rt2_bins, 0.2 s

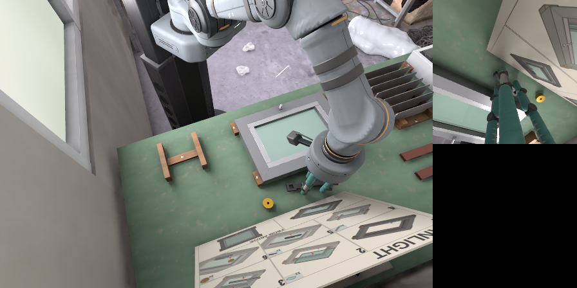R 640 -178 24, 0 0 -100, 72 -69 0, 41. Base. Camera 640 -485 661, -39 33 -86, 75 66 -9

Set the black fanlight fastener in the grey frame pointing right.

0 128 129 125 128 128 128 173 128 128 128
